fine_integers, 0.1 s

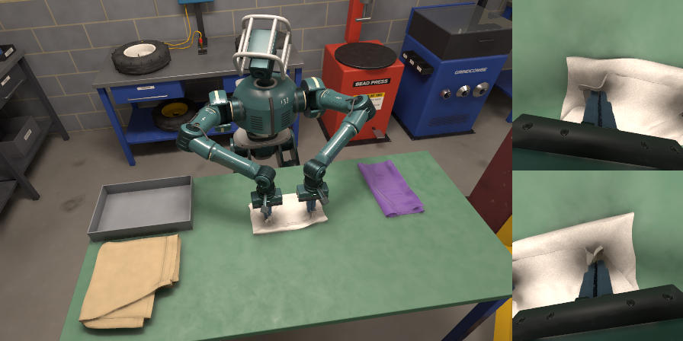R 494 -101 850, 0 1 -100, -6 -100 -1, 2. L 502 69 851, 0 0 -100, -7 -100 0, 2. Base. Camera 1258 -248 1823, -72 11 -69, 19 98 -5
49392,-10095,85024,-31264,910,-8,249,50215,6946,85062,-31393,1103,-45,228,0,0,0

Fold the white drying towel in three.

49506,-10045,84184,-31265,899,-30,16,50220,6946,84213,-31377,1103,-106,0,-9,0,0
